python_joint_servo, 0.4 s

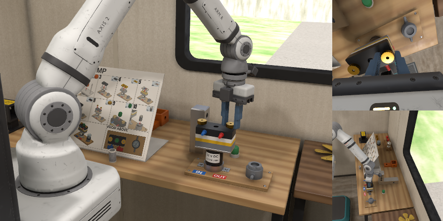R joints 31 31 104 0 45 166, 511 -271 169, 0 0 -100, -29 -96 0, 30. Torso joints 597. Base. Camera -508 -542 566, 85 40 -33, 43 -90 1
arm.servo_j([0.540, 0.545, 1.819, 0.000, 0.779, 2.894])
arm.gripper.move(0.030)
torso.move(0.597)
base.move(0.000, 0.000, 0.000)

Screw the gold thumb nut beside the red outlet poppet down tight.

arm.servo_j([0.539, 0.543, 1.823, -0.005, 0.773, 2.580])
arm.gripper.move(0.039)
